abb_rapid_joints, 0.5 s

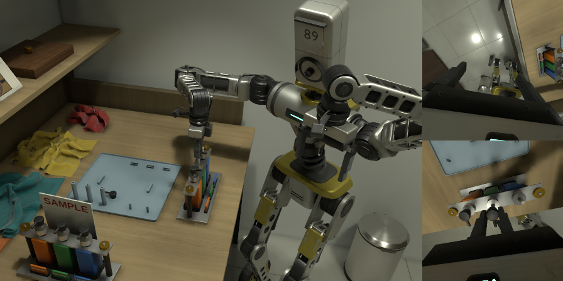R joints 85 64 -73 127 -84 101 118, 341 -236 206, 0 0 -100, -81 -59 0, 25. L joints 155 43 -122 94 -46 104 -137, 370 236 443, 0 0 -100, 0 -100 0, 110. Torso joints 431. Base. Camera 1060 587 977, -57 -61 -55, -74 67 4
T_ROB_R: MoveAbsJ [84.9,63.7,-73.1,127.2,-84.2,101.1,117.8], vmax, fine, tool0;
T_ROB_R: g_MoveTo 25.0;
T_ROB_L: MoveAbsJ [154.6,43.1,-122.4,93.7,-45.7,104.3,-137.1], vmax, fine, tool0;
T_ROB_L: g_MoveTo 110.0;
Set_torso [431.1];
Set_base [0.0,0.0,0.0];

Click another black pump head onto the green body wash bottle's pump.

T_ROB_R: MoveAbsJ [83.4,63.9,-73.9,128.2,-85.8,99.7,117.7], vmax, fine, tool0;
T_ROB_R: g_MoveTo 17.0;
